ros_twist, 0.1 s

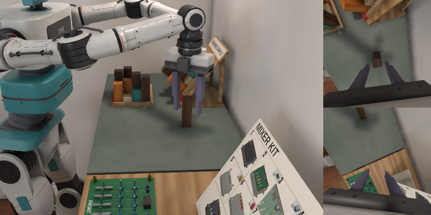R 607 -234 229, 0 0 -100, 93 -36 0, 58. L 585 97 145, 1 -12 -99, 100 9 0, 58. Camera 663 -1207 675, -12 90 -42, 99 14 1

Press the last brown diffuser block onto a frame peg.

right_twist: {linear: {x: 0.000, y: 0.000, z: 0.000}, angular: {x: 0.00, y: 0.00, z: 0.00}}
right_gripper: {position: 0.058}
left_twist: {linear: {x: 0.000, y: 0.000, z: 0.000}, angular: {x: 0.00, y: 0.00, z: 0.00}}
left_gripper: {position: 0.058}
